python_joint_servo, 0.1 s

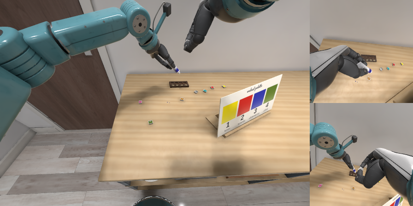R joints 131 33 -73 121 -111 97 -76, 519 -64 1104, 32 30 -90, 94 -23 25, 1, tips 18 35 107, 18 57 108, 6 45 63. L joints 118 17 -88 76 88 -63 106, 653 -46 984, -8 -75 -66, -83 -32 46, 6, tips 14 -34 125, 24 -55 126, 6 -55 125. Torso joints 151. Base. Head 3 47. Camera 221 4 1201, 68 3 -73, 5 -100 0
right.servo_j([2.291, 0.569, -1.269, 2.111, -1.943, 1.690, -1.329])
right.gripper.move(0.001)
right.move_thumb(0.018, 0.035, 0.107)
right.move_index(0.018, 0.057, 0.108)
right.move_middle(0.006, 0.045, 0.063)
left.servo_j([2.059, 0.291, -1.529, 1.320, 1.544, -1.103, 1.851])
left.gripper.move(0.006)
left.move_thumb(0.014, -0.034, 0.125)
left.move_index(0.024, -0.055, 0.126)
left.move_middle(0.006, -0.055, 0.125)
torso.move(0.151)
base.move(0.000, 0.000, 0.000)
head.move(0.051, 0.820)

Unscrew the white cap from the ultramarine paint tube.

right.gripper.move(0.000)
right.move_thumb(0.019, 0.050, 0.099)
right.move_index(0.022, 0.041, 0.096)
left.servo_j([2.027, 0.224, -1.576, 1.308, 1.401, -1.004, 1.832])
left.gripper.move(0.000)
left.move_thumb(0.015, -0.038, 0.124)
left.move_index(0.024, -0.053, 0.125)
left.move_middle(0.006, -0.054, 0.125)
